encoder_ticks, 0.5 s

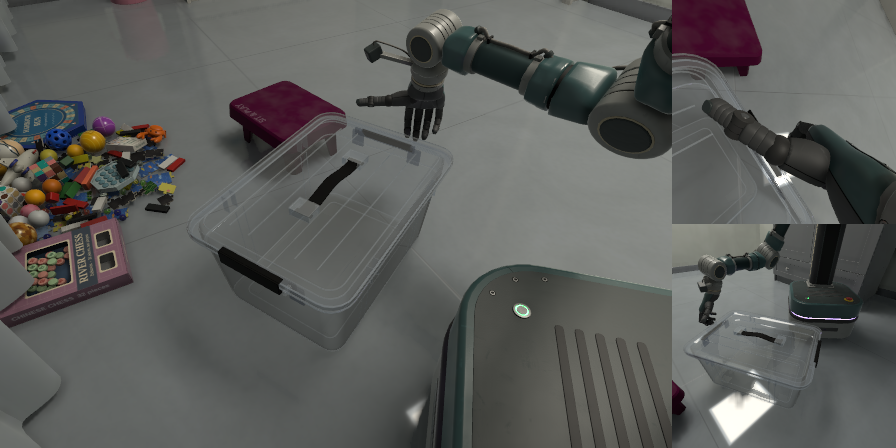R joints -11 26 33 88 16 -85 56, 304 -518 187, -3 38 -92, 5 -92 -38, 45, tips 123 22 43, 23 80 105, 5 84 111, -13 78 106, -32 69 91. Torso joints 210. Camera 275 211 666, 18 -68 -71, -97 -25 0
1921,2346,2427,3049,2224,1084,2689,45,123,22,43,23,80,105,5,84,111,-13,78,106,-32,69,91,210

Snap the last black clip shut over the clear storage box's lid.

1931,2317,2383,3014,2191,1136,2720,45,123,22,43,23,80,105,5,84,111,-13,77,106,-31,69,91,210
